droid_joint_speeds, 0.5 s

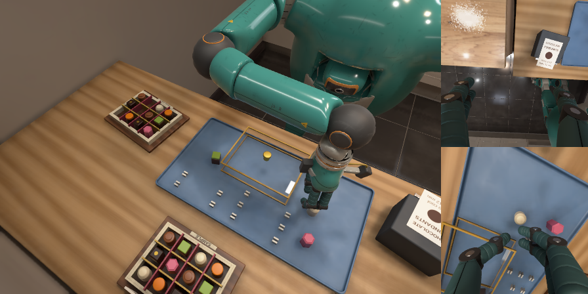R joints 116 31 -72 89 90 -93 56, 481 51 69, 0 -1 -100, 89 45 -1, 12, tips 0 -15 146, 12 14 147, -12 14 147. L joints 115 119 -54 110 -61 115 -62, 341 440 295, 0 0 -100, 0 -100 0, 126, tips 0 75 145, 12 -74 147, -12 -74 147. Torso joints 366. Base. Camera 816 25 614, -51 -32 -80, -52 85 -1

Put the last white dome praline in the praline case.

[0.00, -0.14, -0.03, -0.14, -0.04, 0.02, -0.03, 0.90, 0.000, 0.000, 0.000, 0.000, 0.000, 0.000, 0.000, 0.000, 0.000, 0.00, 0.00, 0.00, 0.00, 0.00, 0.00, 0.00, 0.00, 0.000, 0.000, 0.000, 0.000, 0.000, 0.000, 0.000, 0.000, 0.000, 0.000, 0.000, 0.000, 0.000]
